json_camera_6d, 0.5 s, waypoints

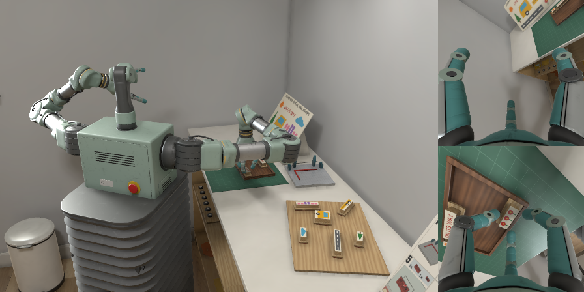R 116 92 1782, 2 91 41, -96 13 -23, 46, tips 0 -31 147, 27 15 147, -27 16 146. L -353 -250 1778, 75 11 66, 40 71 -58, 142, tips 0 82 147, 71 -41 147, -71 -41 147. Base. Camera 846, -1 -92 -40
{"right": {"position": [0.116, 0.092, 1.782], "rotation": [0.261, 0.388, -0.884, -0.965, 0.127, -0.230], "gripper": 0.046, "thumb": [0.000, -0.031, 0.147], "index": [0.027, 0.015, 0.147], "middle": [-0.027, 0.016, 0.146]}, "left": {"position": [-0.353, -0.250, 1.778], "rotation": [0.528, -0.695, -0.488, 0.404, 0.711, -0.576], "gripper": 0.142, "thumb": [0.000, 0.082, 0.147], "index": [0.071, -0.041, 0.147], "middle": [-0.071, -0.041, 0.147]}, "base": [0.000, 0.000, 0.000]}

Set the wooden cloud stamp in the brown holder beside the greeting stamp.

{"right": {"position": [0.175, 0.032, 1.721], "rotation": [0.226, 0.676, -0.701, -0.966, 0.249, -0.071], "gripper": 0.046, "thumb": [0.000, -0.031, 0.146], "index": [0.026, 0.016, 0.147], "middle": [-0.026, 0.015, 0.146]}, "left": {"position": [-0.353, -0.250, 1.777], "rotation": [0.528, -0.695, -0.489, 0.404, 0.711, -0.575], "gripper": 0.142, "thumb": [0.000, 0.082, 0.147], "index": [0.071, -0.041, 0.147], "middle": [-0.071, -0.041, 0.147]}, "base": [0.000, 0.000, 0.001]}
